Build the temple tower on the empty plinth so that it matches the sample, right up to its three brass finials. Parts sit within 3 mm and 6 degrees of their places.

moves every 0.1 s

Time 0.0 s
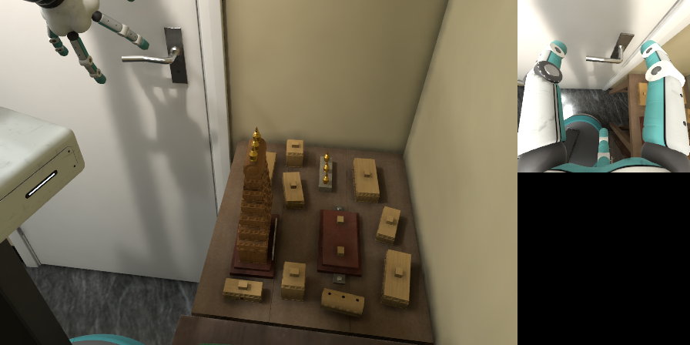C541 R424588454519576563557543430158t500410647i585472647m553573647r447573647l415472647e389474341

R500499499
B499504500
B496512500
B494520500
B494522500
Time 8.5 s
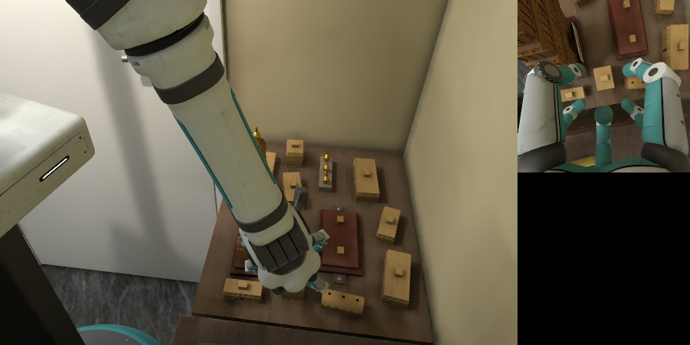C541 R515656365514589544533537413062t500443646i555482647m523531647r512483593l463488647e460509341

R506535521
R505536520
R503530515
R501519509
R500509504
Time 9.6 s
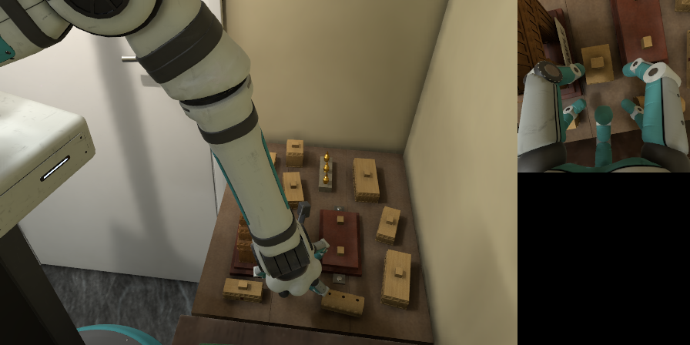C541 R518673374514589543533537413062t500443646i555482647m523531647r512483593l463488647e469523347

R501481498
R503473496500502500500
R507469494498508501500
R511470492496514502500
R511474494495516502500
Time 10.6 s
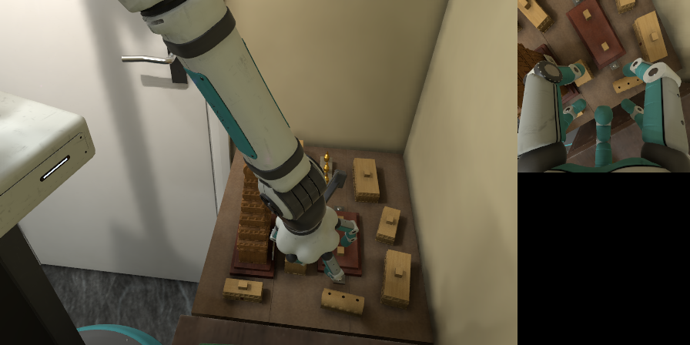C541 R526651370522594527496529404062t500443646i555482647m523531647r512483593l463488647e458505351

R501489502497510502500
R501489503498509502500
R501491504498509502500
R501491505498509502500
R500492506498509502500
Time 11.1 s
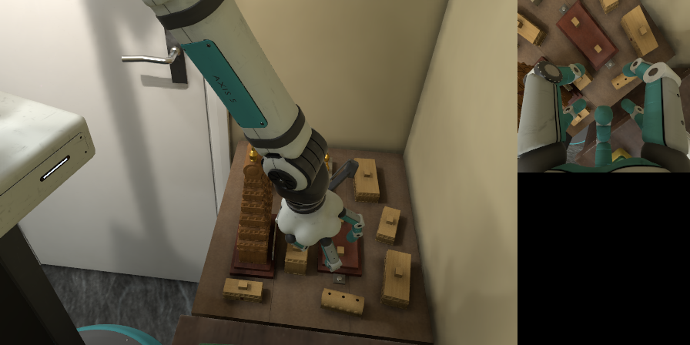C541 R527646372523595519479524405062t500443646i555482647m523531647r512483593l463488647e455502354

R499493507498510502500
R499494508498510503500
R500495508499510503500
R499496509499510502500
R499497510498510502500
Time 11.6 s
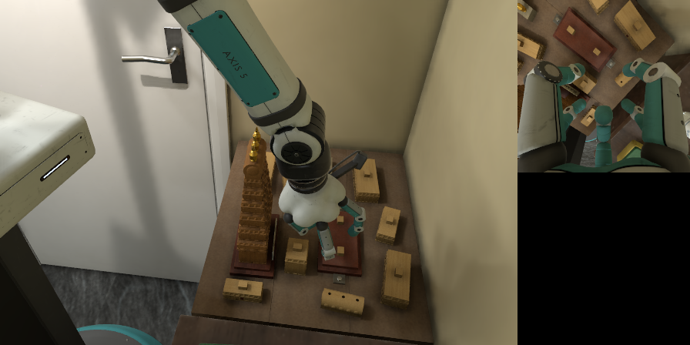C541 R527644376521597512461520410062t500443646i555482647m523531647r512483593l463488647e453501358

R499499512498511503500
R499501512499512504500
R499504513499514504500
R499507514499515504500
R499512515499516504500
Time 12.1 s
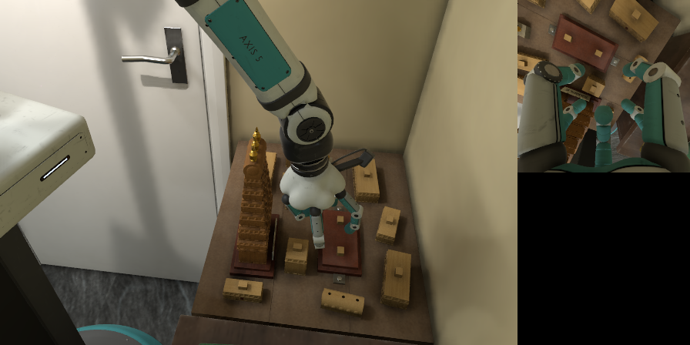C541 R527646383516599505440514421062t500443646i555482647m523531647r512483593l463488647e455504364

R499516513499516505500
R499517510499515505500
R498517505500513504500
R498512502500508502500
R498507500500504501500
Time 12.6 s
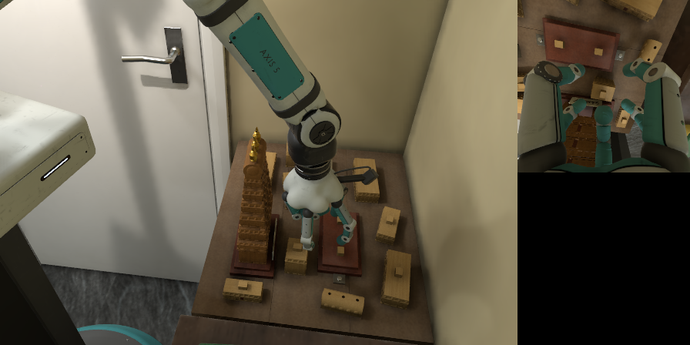C541 R527655388509600501422507438062t500443646i555482647m523531647r512483593l463488647e460512369

hold
hold
hold
Rt500486501i513496500m505507500l493498500
Rt500492502i509497501
Rt500493502i509497501m504506500
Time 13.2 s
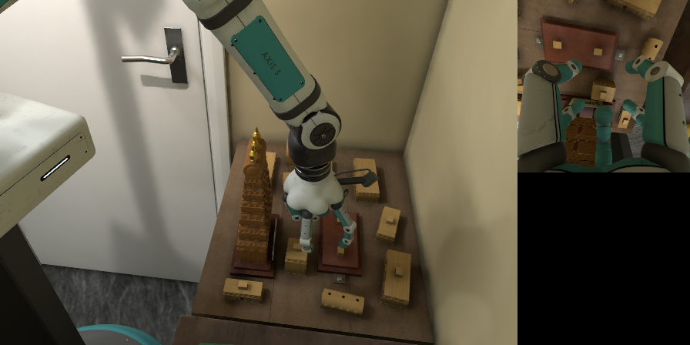C541 R527655388509600500421507439071t500434648i562480647m526536647r512483593l459487647e460512369

Rt500494502i506498501
Rt500493501i506498501
Rt500492500i506498500
Rt500491499i506498500
Rt500491499i506498500
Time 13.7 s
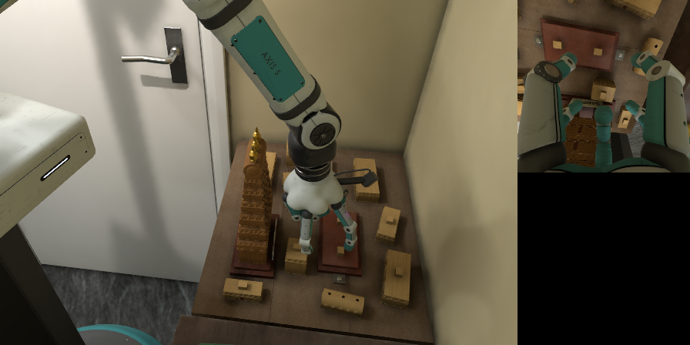C541 R527655388509600500421507439079t500425649i571477648m528538647r512483593l456486647e460512369

Rt500493499
R499499500t500493499i505498500
Rt500494500i505498500
Rt500494500i505498500
R498500500t500493499i505498499
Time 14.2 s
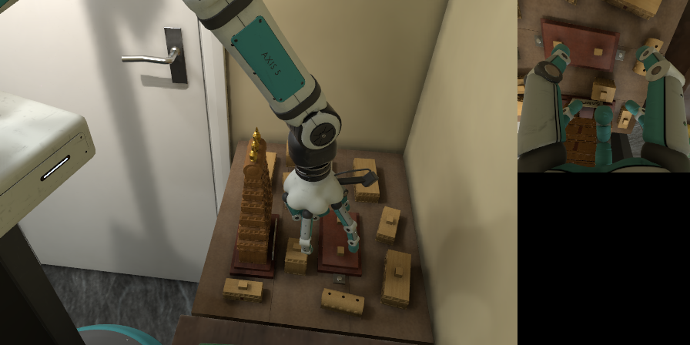C541 R527655388509600500421507439087t500413648i579474648m528538647r512483593l456486647e460513369

R497507500t500493498i506498499
R495516500t500495498
R493526500
R491531500
R492530500
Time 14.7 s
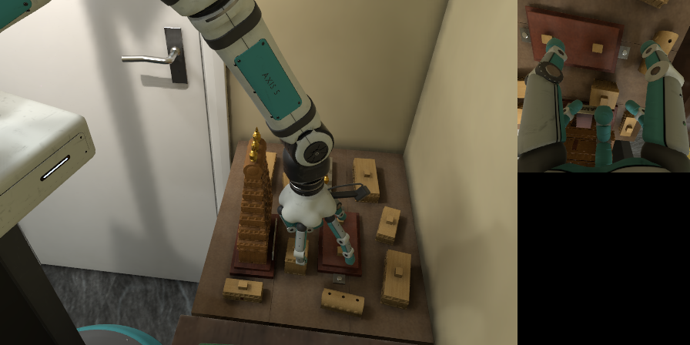C541 R524666388509600500421507439091t500407646i585472647m528538647r512483593l456486647e464519371

R494524500
R496515500
R498508500
hold
hold
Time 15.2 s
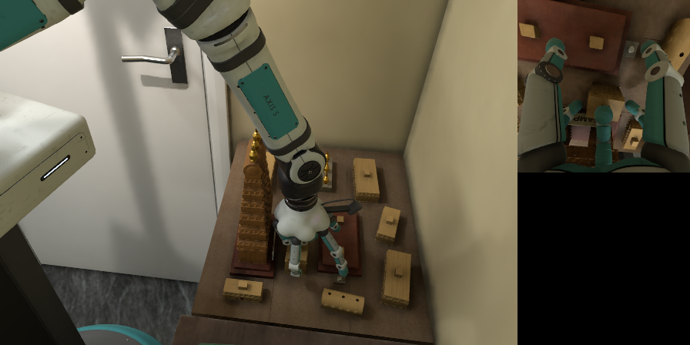C541 R523674388509600500421507439091t500407646i585472647m528538647r512483593l456486647e466524372

hold
Rm494491501l511503500
hold
Rm494491500l511503500
Rm495493499l507502499
Rm496495499
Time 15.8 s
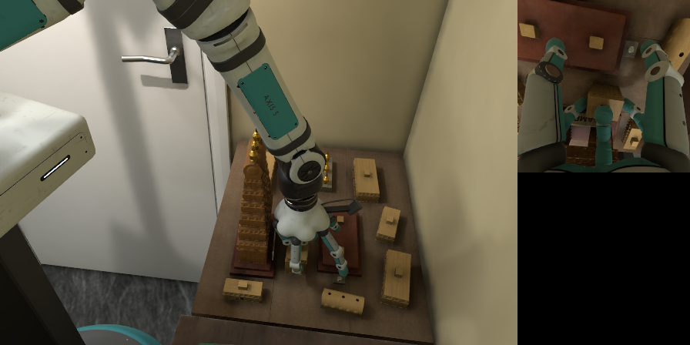C541 R523674388509600500421507439085t500407646i585472647m522530648r512483593l466489647e466524372

Rm493492498l505502499
Rm491490496l508504498
Rm489489495l510506497
Rm488489494l513507496
Rm488490494l513509495
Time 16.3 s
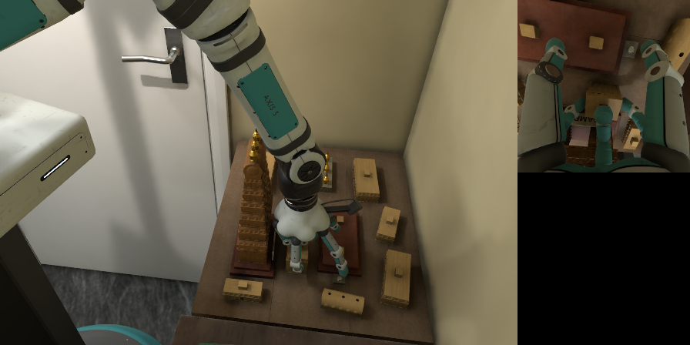C541 R523674388509600500421507439082t500407646i585472647m521526647r512483593l466488648e466524372

Rm487490494l514510494
hold
hold
R499497500
R499493500500499500500
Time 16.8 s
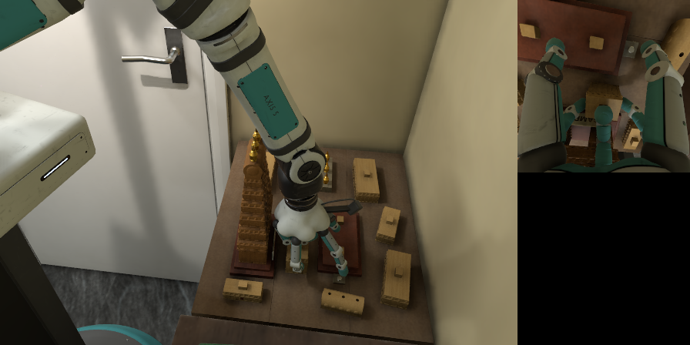C541 R523674388509600500421507439082t500407646i585472647m521527647r512483593l466489648e466524372

R500485500500494500500
R501479500500487500500
R505477501500481500500
R508480502501479500500
R511485502501478500500
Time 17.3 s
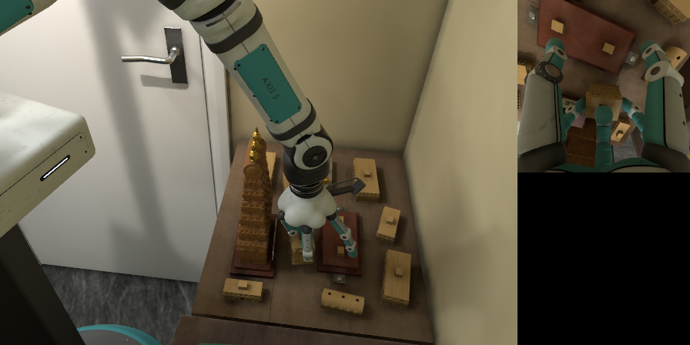C541 R525665389508600503439508421082t500407646i585472647m521527647r512483593l466489648e464518370

R514489503500477500500
R515492504500477500500
R516495504501476500500
R516497505501475500500
R516498505501475500500
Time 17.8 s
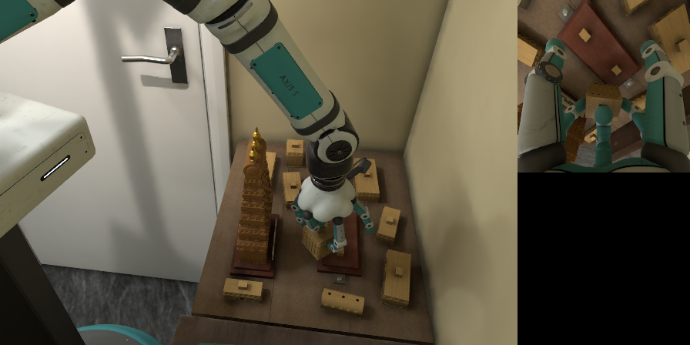C541 R534662391506600507478508403082t500407646i585472647m521527647r512483593l466489648e466521369

R516498507501474500500
R516498508500473500500
R517498509500472500500
R517499511501472500500
R515500514501473500500
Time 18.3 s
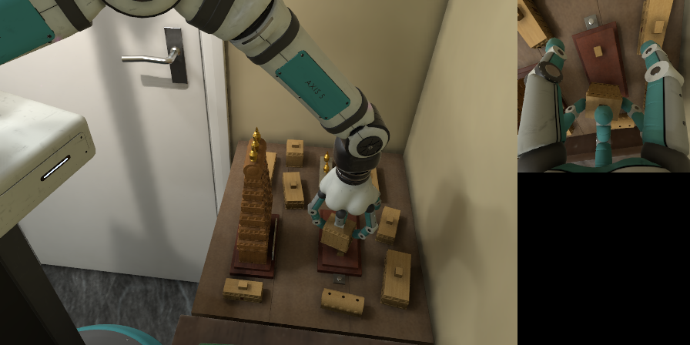C541 R543661396501600510528509404082t500407646i585472647m521527647r512483593l466489648e470530370

R513501516500475499500
R508503516500479499500
R503504514500484500500
R500503510500491500500
R499501505500496500500
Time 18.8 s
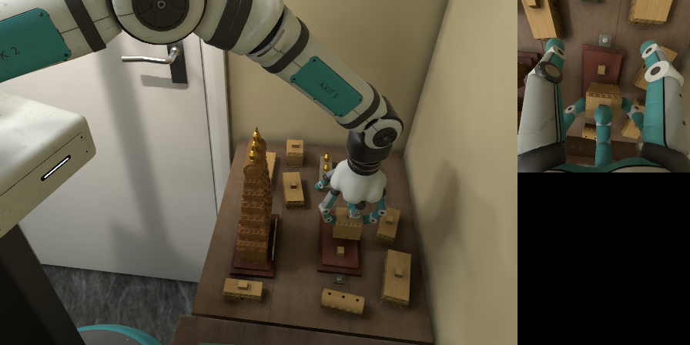C541 R547663404498600509558509419082t500407646i585472647m521527647r512483593l466490648e471538374

hold
R499498500
hold
hold
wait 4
R498500509
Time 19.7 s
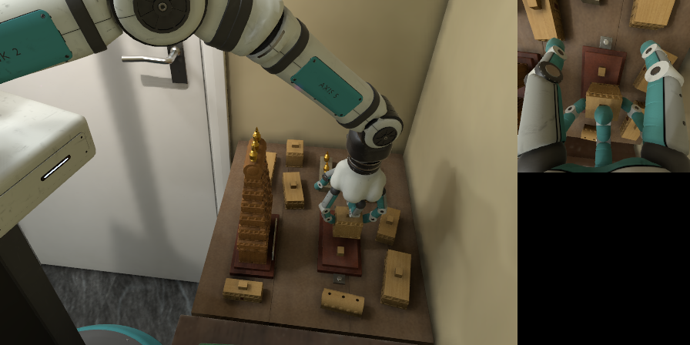C541 R547664405497600509559509420082t500407646i585472647m521527647r512483593l466490648e471539374

R497501518500501499500
R497501520
R497500516500501500500
R497501512
R498501509
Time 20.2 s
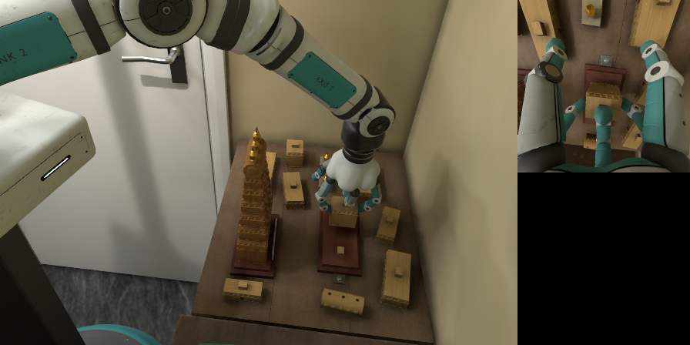C541 R546665414498600509558509419082t500407646i585472647m521527647r512483593l466490648e471542378

R498501505
R498501502
R499501500
R499501499
R499502499
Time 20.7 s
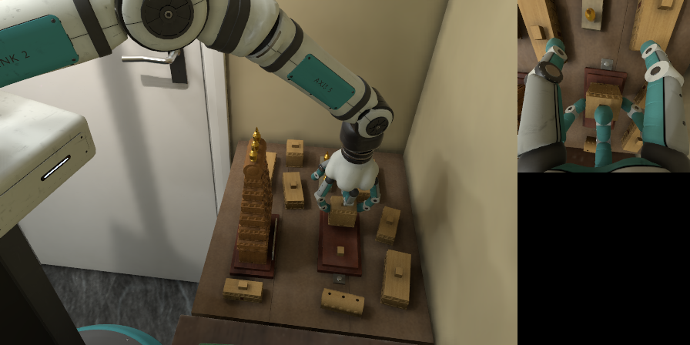C541 R546666415498600509558509419082t500407646i585472647m521527647r512483593l466490648e471543379

R499503500
R499504500
R499505500500501499500
hold
R499500499
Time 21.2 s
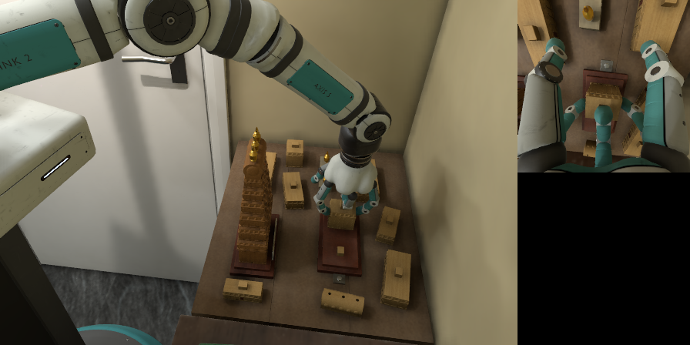C541 R546669415498600509557509419082t500407646i585472647m520526647r512483593l466489648e471545379

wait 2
Rt500506500i500500498m506509500l489497500
Rt500511503i491503503m506508500l490497500
Rt500513503i490503503m505507499
Rt500516502i488504503m507509499l490496499
Rt500513501m504506500l496498499
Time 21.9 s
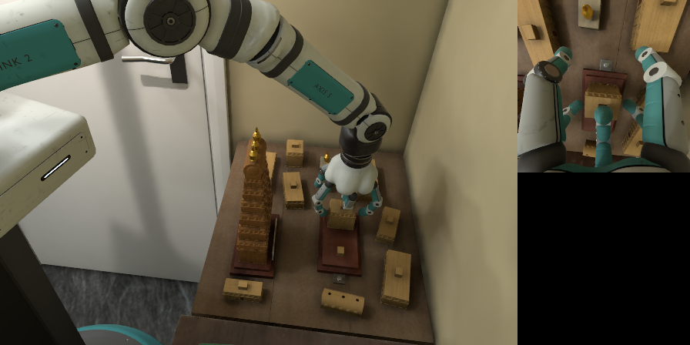C541 R547669415498600509557508419079t500421649i576475649m526534646r512483593l456486647e471545379

Rt500513499i494502500m502504500l499499499
Rt500513499i494502500l502500500
Rt500513498i494502500
Ri494502500
Ri494502499
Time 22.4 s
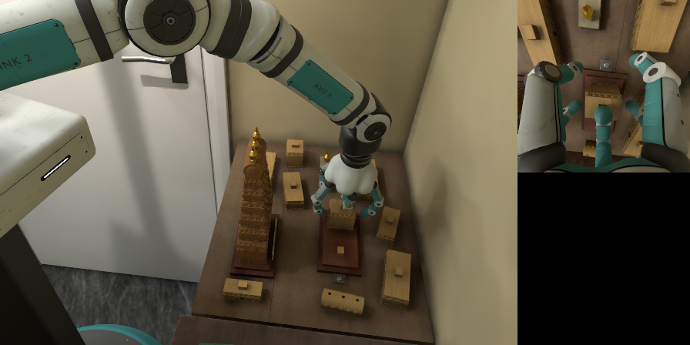C541 R547669415498600509557508419069t500441647i567478650m528538646r512483593l455485647e471545379

Rt500502499i495502499
Ri495502499
Ri494502499
R499496500i494502499
R498491500501500500500i495502498
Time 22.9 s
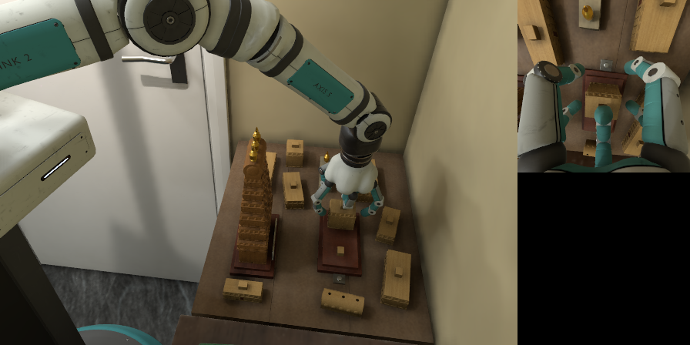C541 R547668415498600509557509419067t500443646i557481648m528538646r512483593l455485647e471545379

R498480500503503499500
R496469502505508497500i498501499
R491463510509515495500i499500500
R484463520512520494500
R480469526513523494500
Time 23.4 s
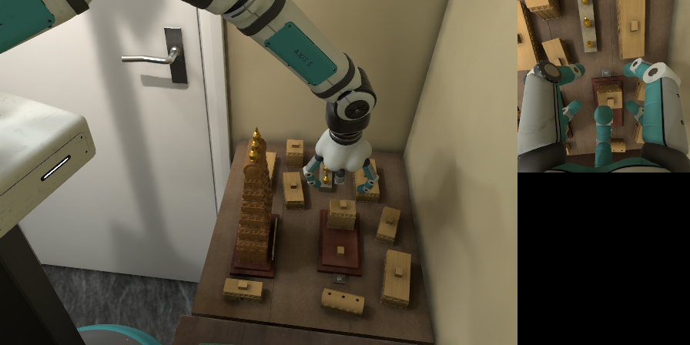C541 R542652421510597523537518409067t500443646i554482647m528538646r512483593l455485647e466527378

R477477529513524494500
R476484530512524494500
R475488530511525494500
R474491531510525494500
R473494532509524493500
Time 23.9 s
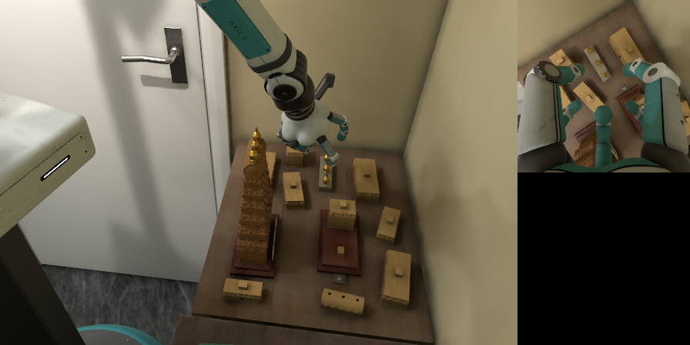C541 R531645438534588532497535406067t500443646i554482647m528538646r512483593l455485647e454512383

R474498530507523493500
R475501528506521493500
R474504531506521492500
R471507536506522491500
R470513539506523489500
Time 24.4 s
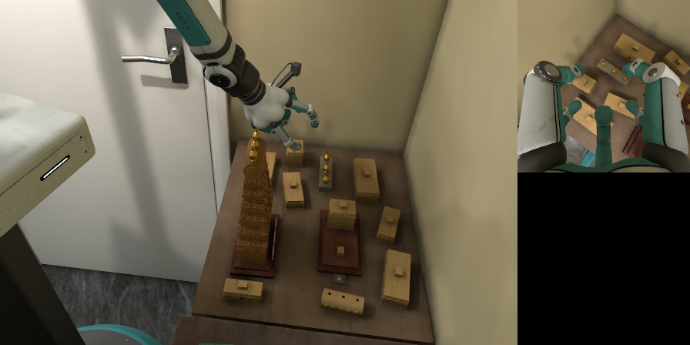C541 R517647456558578523466548419067t500443646i554482647m528538646r512483593l455485647e443512398

R473519541506522489500
R481523535505519490500
R492524523504515492500
R499519511502510495500
R502510504501505497500
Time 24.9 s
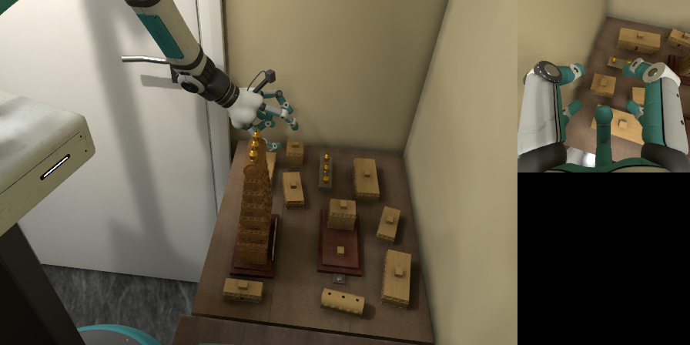C541 R512658469573568509453559435067t500443646i554482647m528538646r512483593l455485647e436529416

R501503501501502499500
R500501499
hold
R500499499
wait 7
R500499498
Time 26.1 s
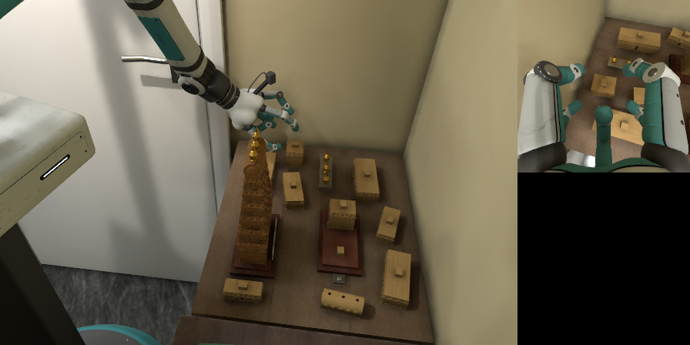C541 R512659469573568509452560435067t500443646i554482647m528538646r512483593l455485647e436530417

hold
hold
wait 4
R506504500
R513510501
R520517501
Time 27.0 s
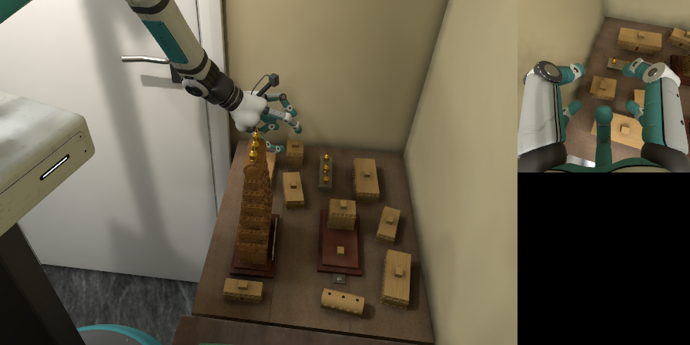C541 R515661469573568509452560435067t500443646i554482647m528538646r512483593l455485647e437533417

R523521502500500499500
R521522501
R515518501
R508512500
R503506499
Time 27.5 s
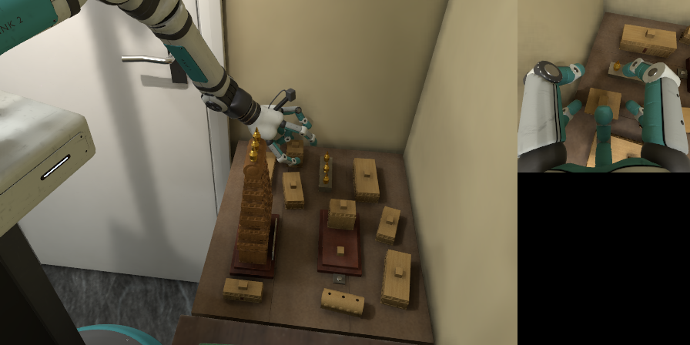C541 R525671470574567508453560435067t500443646i554482647m528538646r512483593l455485647e443546417

R500502499
hold
hold
hold
Rm494492501l510503500
hold
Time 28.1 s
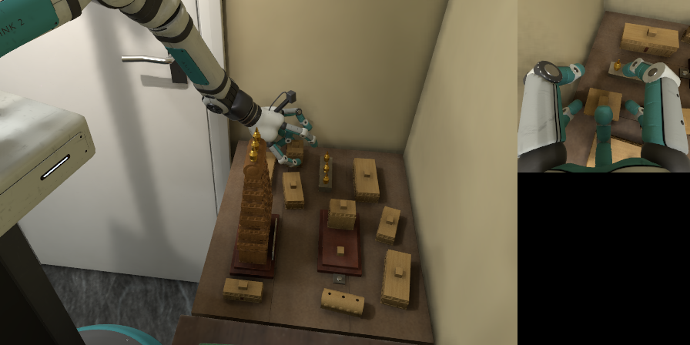C541 R525672470574567509453560435065t500443646i554482647m526535647r512483593l459486647e443546417

Rm494492500l510504500
Rm495493499l508503499
Rl505502500
Rm496495499l506502499
Rm494493499l509503499
Rm492491498l512504498
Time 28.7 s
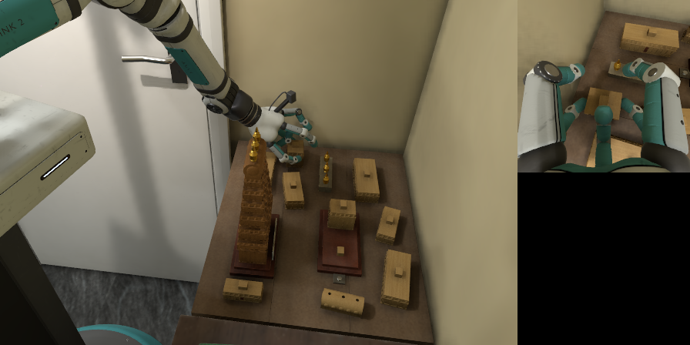C541 R525672470574567509453560435060t500443646i554482647m522529648r512483593l467489648e443546417

Rm491491497l513505497
Rm489489496l514506495
Rm487489494l513507495
Rm487490494l511508495
hold
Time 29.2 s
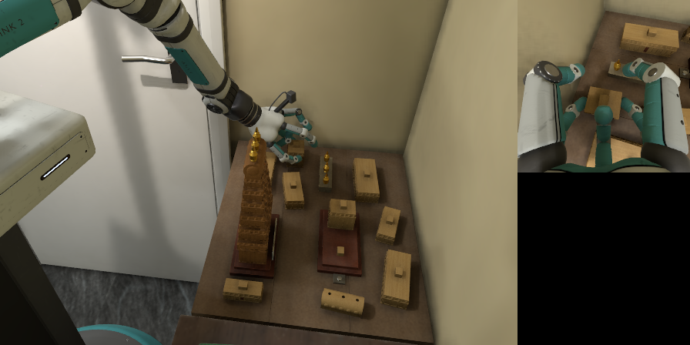C541 R525672470574567509453560435059t500443646i554482647m521528648r512483593l467488648e443546417

R499496499
R500493499
R504484496500499501500
R509476490499497502500
R520467482497490505500
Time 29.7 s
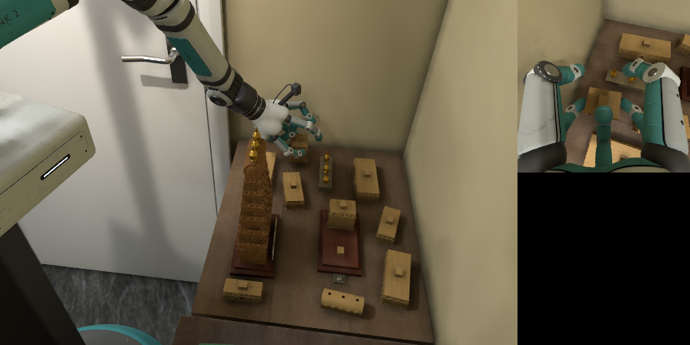C541 R528665468572569511454558433059t500443646i554482647m520528648r512483593l466488648e444541415

R529463474495484508500
R533462469495478509500
R531467467496475508500
R524475470497477506500
R518482475498480504500
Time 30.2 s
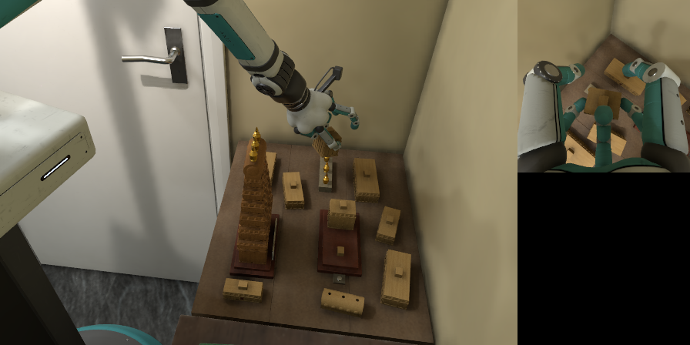C541 R543649454554579530478547415059t500443646i554482647m520528648r512483593l466488648e453523396

R514486477498482503500
R512487476499483502500
R510489475500483501500
R509490476501483500500
R509491472501480500500
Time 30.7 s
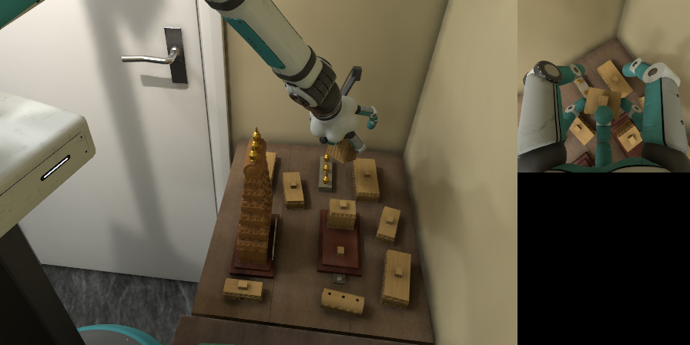C541 R549643442540580544505546411059t500443646i554482647m520528648r512483593l466488648e459520384

R510491464501475499500
R510494456502472498500
R507498452503472498500
R503504450505472497500
R499509448507473497500
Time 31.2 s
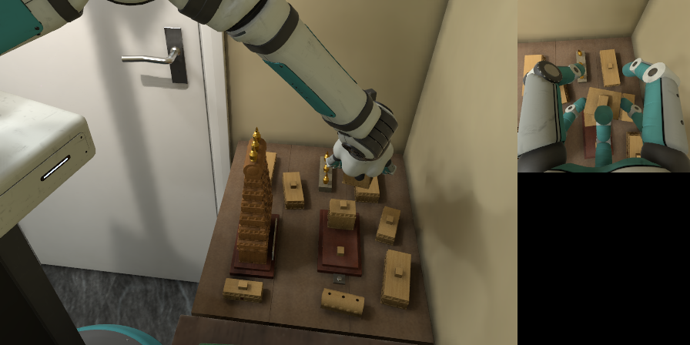C541 R553643419516576563549549428059t500443646i554482647m520528648r512483593l466488648e468524366

R494516444508474497500
R490522441509476496500
R485528444508484499500
R483530451506494503500
R484527463503501505500
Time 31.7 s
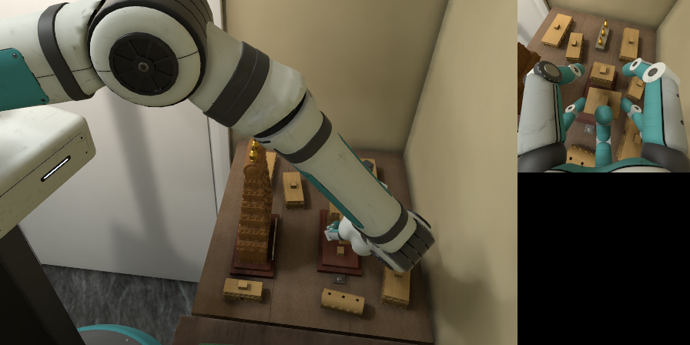C541 R547656391497566575566557452059t500443646i554482647m520528648r512483593l466488648e476540347

R487521475501503505500
R490512486500503503500
R494506493499502502500
R498501497
hold
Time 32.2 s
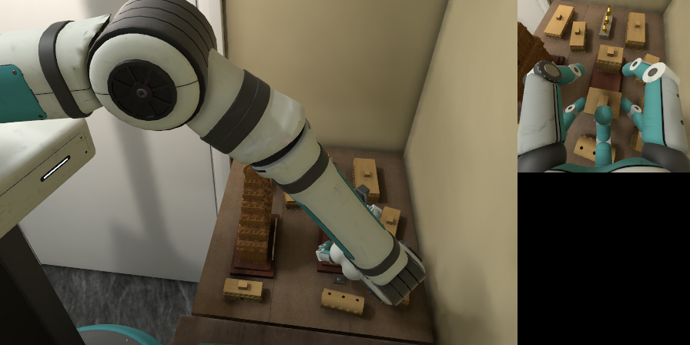C541 R543661385497566575562560449059t500443646i554482647m520528648r512483593l466488648e477544342

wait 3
R498498500
hold
R498498500
hold
hold
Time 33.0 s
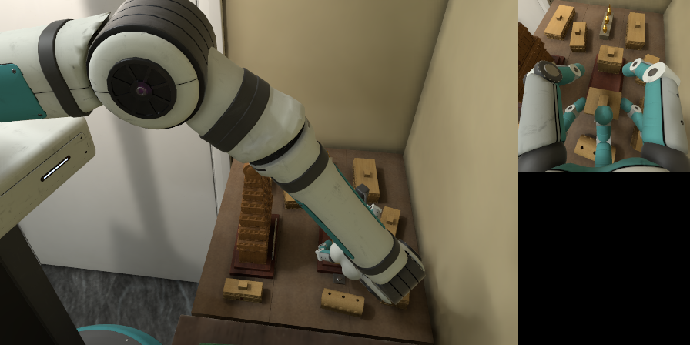C541 R543661385497566575562560449059t500443646i554482647m520528648r512483593l466488648e477544343

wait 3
R499500505501500499500
R498501510502500499500
R498502512502500499500
R499502510
R499502507501500499500
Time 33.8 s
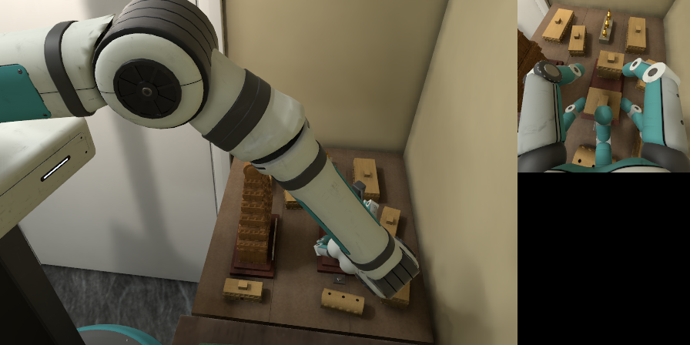C541 R543662390497565576563560451059t500443646i554482647m520528648r512483593l466488648e477545345

R499502505
R499502503
R499501501
R498501500
R498501500
